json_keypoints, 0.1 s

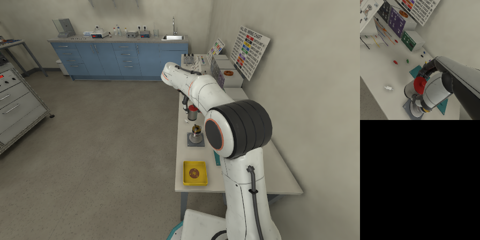R 661 241 180, 2 1 -100, 55 -84 0, 52, tips 21 29 177, 33 102 178, 9 102 178, -14 60 80, -31 59 72. Camera 23 177 682, 72 17 -68, 23 -97 0
{"arm": {"points": [659.0, 239.7, 300.4, 641.6, 271.3, 180.4, 681.1, 211.1, 180.4], "thumb": [21.5, 28.8, 176.6], "index": [33.5, 102.4, 177.9], "middle": [8.5, 101.9, 177.8], "ring": [-13.9, 59.7, 79.7], "little": [-31.1, 59.2, 72.5]}}

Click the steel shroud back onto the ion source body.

{"arm": {"points": [623.8, 223.5, 317.4, 614.4, 250.7, 197.4, 636.0, 197.9, 197.3], "thumb": [23.4, 54.1, 171.3], "index": [32.5, 89.5, 176.0], "middle": [8.1, 90.1, 174.4], "ring": [-14.9, 61.7, 78.7], "little": [-30.6, 59.1, 72.4]}}
